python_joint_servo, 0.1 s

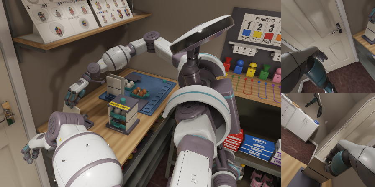R joints -57 133 64 97 -34 20 109, 774 -68 201, 24 31 -92, 22 91 36, 5, tips 22 45 153, 30 69 155, 6 70 154. L joints 85 94 -55 133 70 -65 45, 547 417 305, 1 0 -100, -100 -1 -1, 119, tips 22 14 152, 30 -130 154, 6 -130 154. Torso joints 472. Base. Camera 99 837 931, 23 -83 -51, -95 -29 5
right.servo_j([-1.000, 2.330, 1.122, 1.698, -0.589, 0.354, 1.905])
right.gripper.move(0.005)
right.move_thumb(0.022, 0.045, 0.153)
right.move_index(0.030, 0.069, 0.155)
right.move_middle(0.006, 0.070, 0.154)
left.servo_j([1.484, 1.647, -0.957, 2.324, 1.224, -1.135, 0.786])
left.gripper.move(0.119)
left.move_thumb(0.022, 0.014, 0.152)
left.move_index(0.030, -0.130, 0.154)
left.move_middle(0.006, -0.130, 0.154)
torso.move(0.472)
base.move(0.000, 0.000, 0.000)

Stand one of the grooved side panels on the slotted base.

right.servo_j([-0.951, 2.362, 1.068, 1.698, -0.603, 0.346, 1.949])
right.gripper.move(0.000)
right.move_thumb(0.024, 0.065, 0.147)
right.move_index(0.029, 0.054, 0.149)
right.move_middle(0.006, 0.064, 0.152)
